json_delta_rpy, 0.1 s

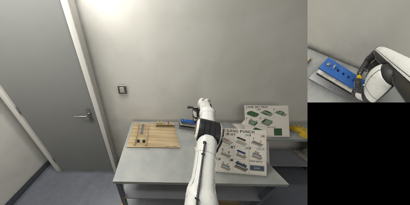R 738 -498 114, 0 0 -100, 87 -50 0, 1, tips 25 49 154, 26 80 157, 9 64 91, -15 60 81, -31 59 74. Base. Camera 30 129 756, 85 -24 -46, -27 -96 0

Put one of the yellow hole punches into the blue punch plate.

{"arm": {"position": {"x": -0.1, "y": -0.8, "z": -5.5}, "grip": 0.00}}
